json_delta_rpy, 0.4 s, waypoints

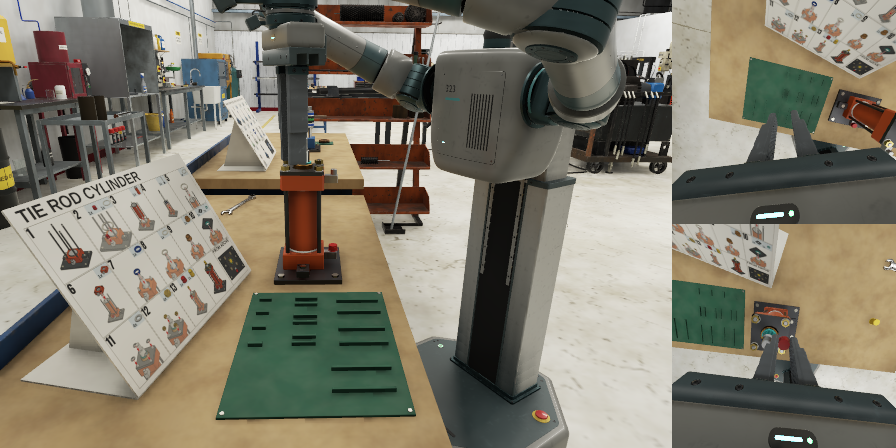R 521 -130 325, 1 0 -100, -51 -86 0, 20. L 683 183 319, 0 0 -100, -15 -99 0, 25. Base. Camera 962 745 430, -50 -80 -33, -85 53 1

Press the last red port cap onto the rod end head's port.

{"right": {"position": {"x": -52.9, "y": 68.8, "z": -50.3}, "rotation": {"roll": 0.1, "pitch": 0.5, "yaw": 0.7}, "grip": 0.00}, "left": {"position": {"x": 0.1, "y": 0.9, "z": -0.2}}, "base": {"forward": 0.3, "left": 0.1, "turn_left": 0.0}}
